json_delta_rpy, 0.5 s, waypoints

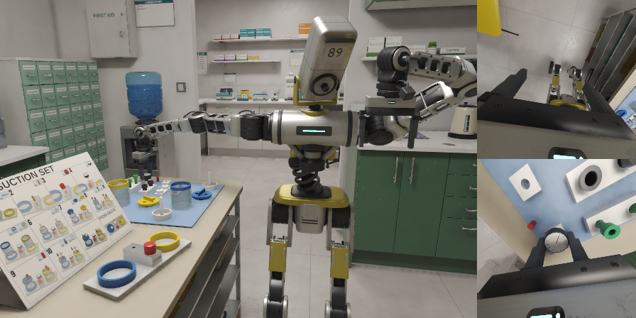R -123 -761 46, 0 0 -100, 96 -26 0, 42. L 360 182 333, 0 0 -100, 0 -100 0, 110. Base. Camera 1291 -10 520, -95 -20 -25, -21 98 -1

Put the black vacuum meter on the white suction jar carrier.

{"right": {"position": {"x": 37.0, "y": 18.1, "z": 60.0}, "rotation": {"roll": 0.1, "pitch": 0.0, "yaw": 0.4}, "grip": 0.30}, "left": {"position": {"x": 1.0, "y": 0.0, "z": -0.5}}, "base": {"forward": 0.4, "left": 0.0, "turn_left": 0.0}}
